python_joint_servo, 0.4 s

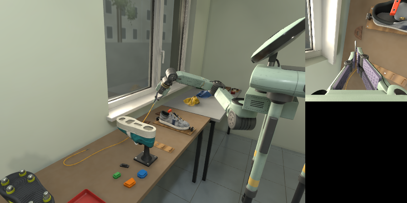R joints 57 101 -71 105 -98 88 127, 804 -37 1009, 49 -4 -87, -85 -21 -48, 2. Torso joints 621. Base. Camera 157 1003 1439, 51 -79 -33, -83 -55 3
arm.servo_j([1.003, 1.764, -1.237, 1.834, -1.710, 1.530, 2.225])
arm.gripper.move(0.002)
torso.move(0.621)
base.move(0.000, 0.000, 0.000)

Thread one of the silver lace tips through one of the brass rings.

arm.servo_j([1.325, 1.724, -1.119, 2.203, -1.621, 1.642, 2.380])
arm.gripper.move(0.000)
